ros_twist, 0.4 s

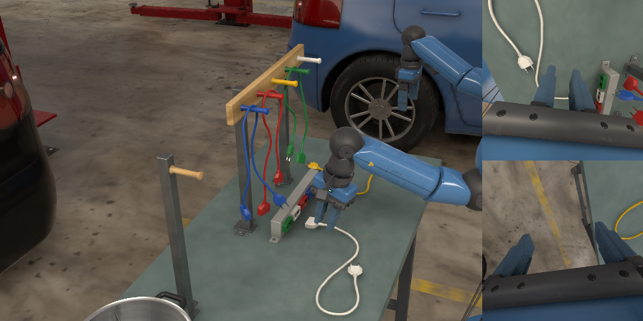R 530 -341 159, 0 0 -100, 0 100 0, 94. L 468 404 155, 20 3 -98, 97 -13 19, 24. Base. Camera -31 1432 980, 51 -71 -49, -83 -55 -6

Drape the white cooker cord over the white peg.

right_twist: {linear: {x: 0.000, y: 0.000, z: 0.000}, angular: {x: 0.00, y: 0.00, z: 0.00}}
right_gripper: {position: 0.094}
left_twist: {linear: {x: -0.056, y: 0.001, z: -0.193}, angular: {x: -0.05, y: 0.38, z: -0.14}}
left_gripper: {position: 0.024}
cmd_vel: {linear: {x: 0.000, y: 0.000}, angular: {z: 0.000}}
